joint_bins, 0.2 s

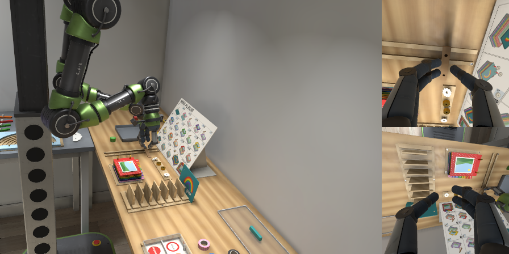R joints -16 -24 134 -28 -109 -91, 301 -174 1036, 1 25 -97, -15 96 24, 25, tips 0 -22 146, 12 20 147, -12 20 147. L joints -14 -15 94 -15 -41 -157, 410 156 848, 1 0 -100, 100 1 1, 16, tips 0 18 146, 12 -16 146, -12 -16 147. Torso joints 803. Base. Camera -90 -1306 1629, 42 82 -39, 91 -40 12

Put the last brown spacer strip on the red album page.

128 128 128 128 128 128 51 128 128 128 128 128 128 128 128 128 128 130 121 126 133 130 33 128 128 128 128 128 128 128 128 128 128 128 128 128
